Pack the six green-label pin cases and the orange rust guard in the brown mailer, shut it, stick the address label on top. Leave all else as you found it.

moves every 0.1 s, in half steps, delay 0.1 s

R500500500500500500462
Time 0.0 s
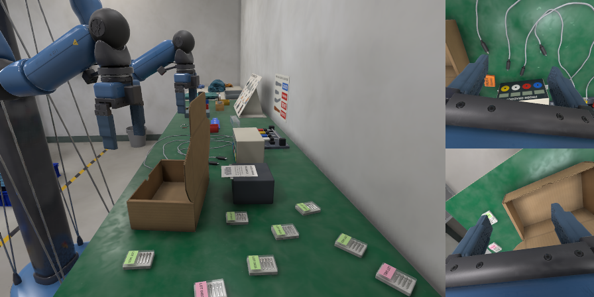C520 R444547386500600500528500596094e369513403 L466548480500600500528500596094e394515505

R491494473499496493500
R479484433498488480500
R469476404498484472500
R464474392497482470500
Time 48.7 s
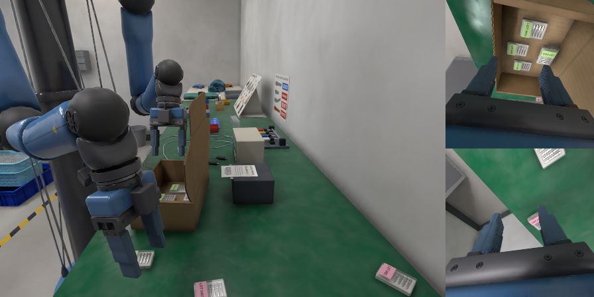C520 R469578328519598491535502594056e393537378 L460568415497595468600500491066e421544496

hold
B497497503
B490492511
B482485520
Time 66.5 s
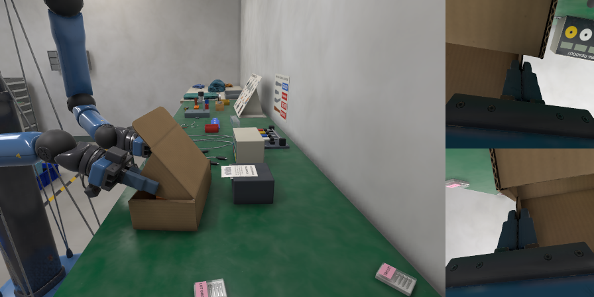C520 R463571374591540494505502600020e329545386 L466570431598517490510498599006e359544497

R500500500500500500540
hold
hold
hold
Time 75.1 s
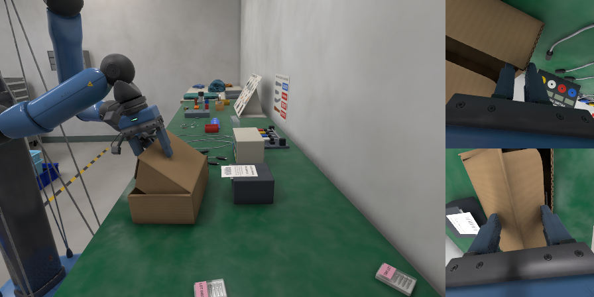C520 R457565401529596499405529508061e366537391 L454579438576562480505525597020e349542503

R503510500497500497500 L469476507
R496516501499500490500 L456464514
R492522500498500483500 L456458532
R492522497498502480500 L467462544
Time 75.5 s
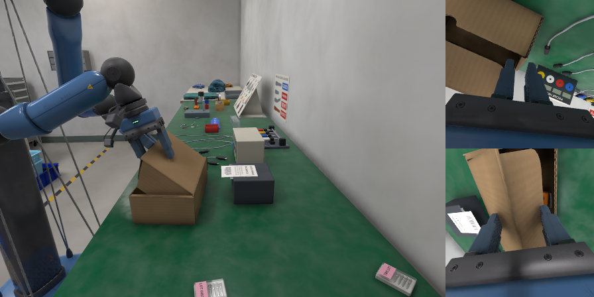C520 R457567402535594498406535506061e364538391 L447572441576562480505525597020e346540507

R494516497499502487500 L482478530
L495494510
R499504499500500500500
hold
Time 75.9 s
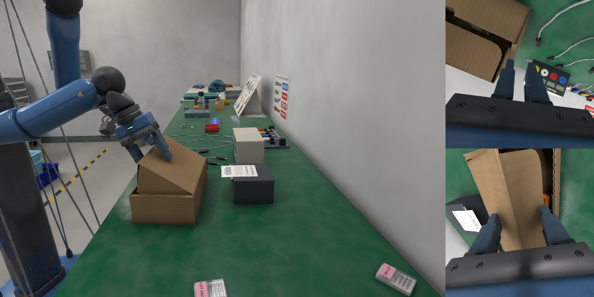C520 R456569402542591498410542506061e357541391 L444568446575562480505525597020e340537511

hold
hold
L499500499
hold
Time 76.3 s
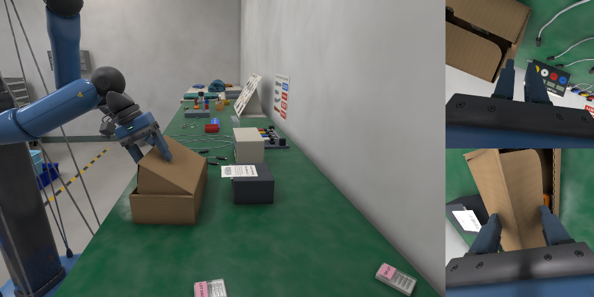C520 R456569402542591498410542506061e356541391 L444568446575563480505525597020e340537511

L499500499
hold
hold
hold
R496512498499500493500
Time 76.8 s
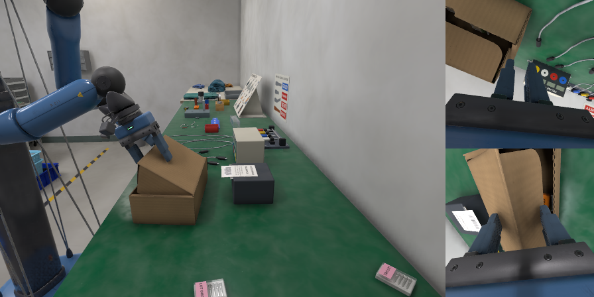C520 R456569402542591498410542506061e356541391 L443568446575563480505525597020e340537512

R490522501499498490500
R487524501500498506500
R486520502502498526500
R486518502502500541500
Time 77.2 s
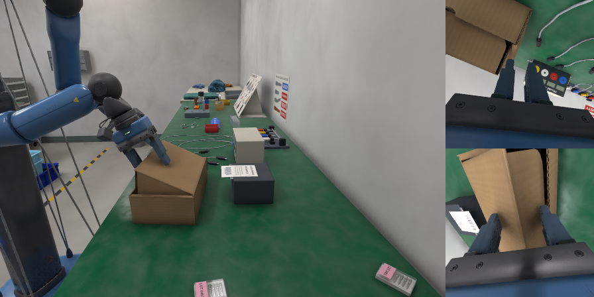C520 R454573402539592498408539505062e356541391 L443568446575562480505525597020e340537512

R486518502502500547500
R487518501502498547500
R492516500503498536500
R496508501502500517500
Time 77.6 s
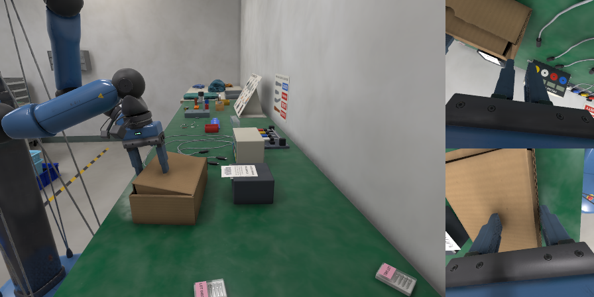C520 R452575402510600500401510505061e369536392 L443568446575563480505525597020e340537512

hold
hold
R500500500500500500500
hold
hold
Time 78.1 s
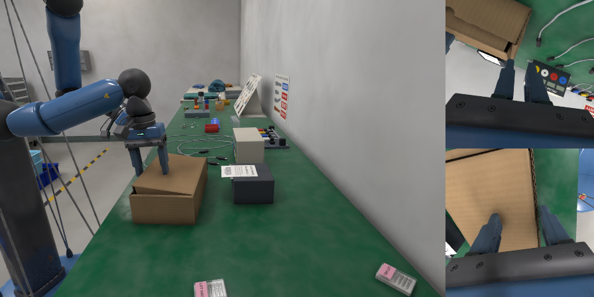C520 R452575402508600500400508506060e370535392 L443568446575563480505525597020e340537512

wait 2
R500514500501500518500
R499524501501502534500
R500520500502502526500
R501510501501500510500
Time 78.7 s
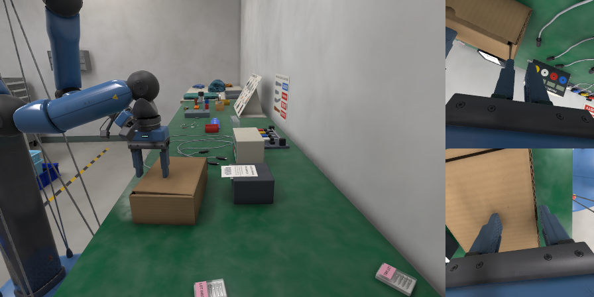C520 R452578402494600500400494506060e378531392 L443568446576562480505525597020e340537512

R500504500
hold
R506502500500500500478 L503498500501502501524
R529484506501498486500 L511488498513512505500
